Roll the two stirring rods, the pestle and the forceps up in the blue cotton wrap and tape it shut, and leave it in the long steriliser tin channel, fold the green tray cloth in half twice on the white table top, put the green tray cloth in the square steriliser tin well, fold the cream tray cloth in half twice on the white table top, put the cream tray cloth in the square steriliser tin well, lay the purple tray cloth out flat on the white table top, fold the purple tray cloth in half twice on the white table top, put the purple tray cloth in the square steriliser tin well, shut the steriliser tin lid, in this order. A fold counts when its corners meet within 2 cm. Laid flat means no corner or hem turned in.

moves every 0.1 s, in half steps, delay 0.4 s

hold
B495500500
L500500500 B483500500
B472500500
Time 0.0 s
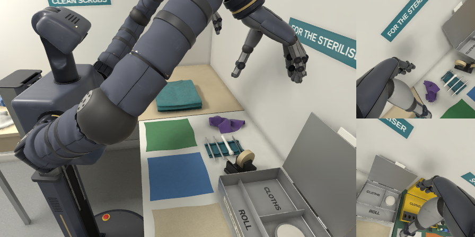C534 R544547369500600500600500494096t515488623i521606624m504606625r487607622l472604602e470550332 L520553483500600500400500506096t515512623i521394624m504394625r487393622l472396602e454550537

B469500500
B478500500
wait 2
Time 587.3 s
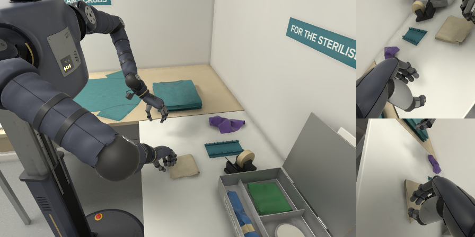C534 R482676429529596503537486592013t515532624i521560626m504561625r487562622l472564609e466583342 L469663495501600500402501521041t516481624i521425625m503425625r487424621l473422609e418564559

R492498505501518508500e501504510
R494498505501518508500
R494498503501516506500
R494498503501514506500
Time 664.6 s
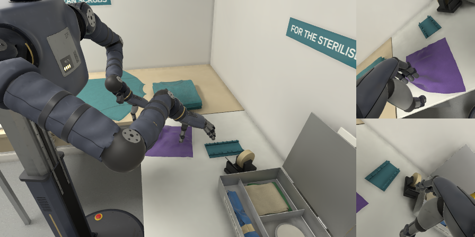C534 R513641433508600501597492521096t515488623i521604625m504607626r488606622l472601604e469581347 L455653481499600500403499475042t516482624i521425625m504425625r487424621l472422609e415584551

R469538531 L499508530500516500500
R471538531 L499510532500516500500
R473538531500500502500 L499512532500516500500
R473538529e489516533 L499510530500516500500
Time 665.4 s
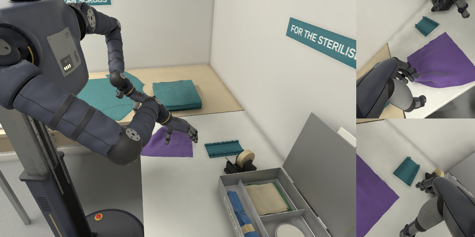C534 R498658449504600500597496522096t515488623i521604625m504607626r488606622l472601604e464593363 L455657494500600500400500494042t516482624i521425625m504425625r487424621l472422609e414566559

R473538529500500502500e453544529 L499510532500516500500
R471538529e451542531 L499510532500516500500
R473538527500500502500e453536533 L497510528500516500500
R478536522e457528529 L498510524500514500500
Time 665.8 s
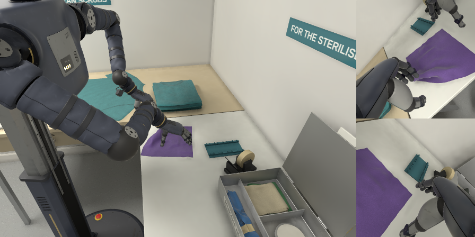C534 R493667456503600500597497522096t515488623i521604625m504607626r488606622l472601604e460597371 L455659501500600500400500506042t516482624i521425625m504425625r487424621l472422609e413559561

R486534516e470518525 L500508518500510500500
R493528509 L501506512500508500500
R496524504500500500500 L501504506500506500500
R498520498 L500502504500504500500
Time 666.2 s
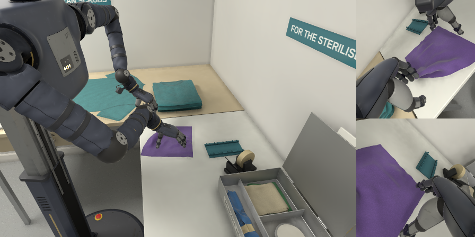C534 R486675462501600500597499522096t515488623i521604625m504607626r488606622l472601604e450606378 L455662508500600501402500519042t516482624i521425625m504425625r487424621l472422609e413553562

R498518498e486510505 L498502502
R498516500e486508505 L498502502500502500500
R498514500e492504505 L498502502500504500500
R500508500e496502502
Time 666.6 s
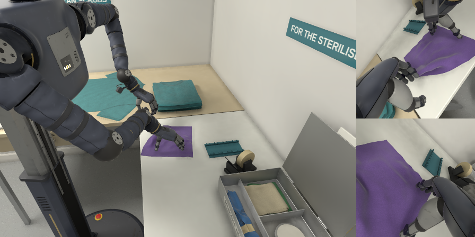C534 R485682464501600500597499522096t515488623i521604625m504607626r488606622l472601604e445608382 L455663510500600500403499524042t516482624i521425625m504425625r487424621l472422609e413551562

hold
hold
hold
Rm501499500
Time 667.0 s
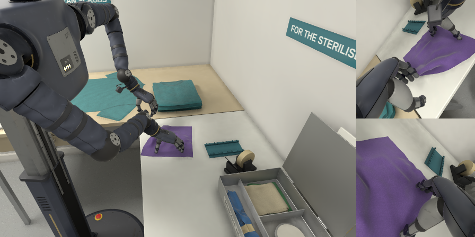C534 R485685464501600500597499522096t515488623i521604625m504607625r488606622l472601604e443610384 L455663511500600500404499526042t516482624i521425625m504425625r487424621l472422609e413551562

L502500498
hold
hold
Rt501500500m500499500
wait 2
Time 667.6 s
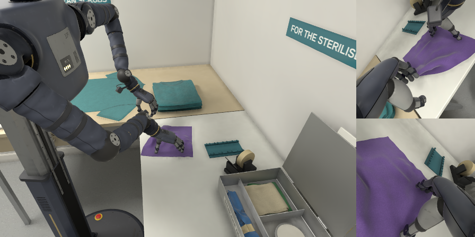C534 R485685464502600500597498522096t515488623i521604625m504607625r488606622l472601604e443610384 L455663511500600500404500526042t516482624i521425625m504425625r487424621l472422609e413551562

hold
Rm500499501
hold
Rt500501500
hold
Rt500502500
hold
Rt500502500m500498500
Rt500503500
hold
hold
Rt501501501
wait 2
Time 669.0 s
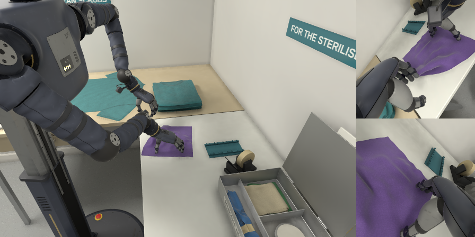C534 R485685464502600500597498522096t515490623i521604625m504606625r488606622l472601604e443610384 L455663511500600500404500526042t516482624i521425625m504425625r487424621l472422609e413551562

Rm501498501
hold
hold
Rm500499501
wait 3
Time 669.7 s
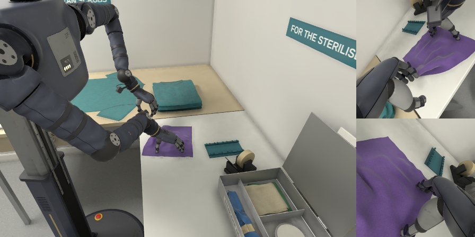C534 R485685464502600500597498522096t516492623i521604625m504606625r488606622l472602604e443610384 L455663511500600500404500526042t516482624i521425625m504425625r487424621l472422609e413551562

hold
Rm500499500
hold
R505504487
R511504475
R516504464498498500500
R518504460
R520504458t499501500
R520504456500498502500
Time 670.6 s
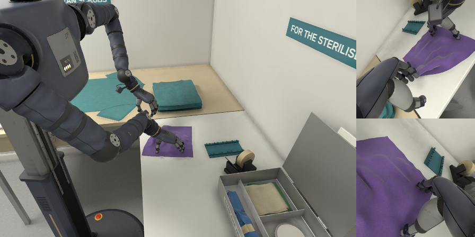C534 R485685463502600500597498522096t516491623i521604625m504606626r488606622l472602604e443610383 L455663511500600500404500526042t516482624i521425625m504425625r487424621l472422609e413551562

R520502456
R520504456500498500500
R518504456500496500500t499500500m500500499e514492460
R516502456500496502500
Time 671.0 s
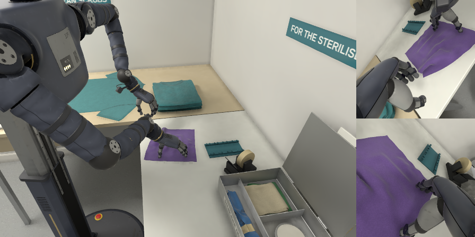C534 R489685455502600500597498524096t516491623i521604625m504606626r488606622l472602604e445610376 L455663511500600500404500526042t516482624i521425625m504425625r487424621l472422609e413551562

R515502454500496502500
R516502456500494500500
R516502456500494500500m499500501
R514502456500494500500
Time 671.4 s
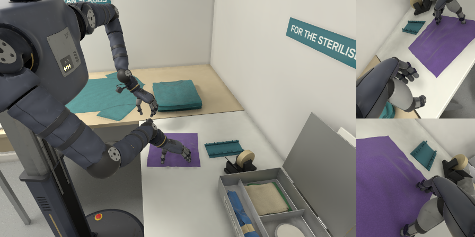C534 R493685446502600500596498526096t516492623i521604625m504606625r488606622l472602603e447609367 L455663511500600500404500526042t516482624i521425625m504425625r487424621l472422609e413551562

R513502454500494500500l500502499
R511502455500494500500e508484461
R511502455498494500500m500499500
R510502457498492500500
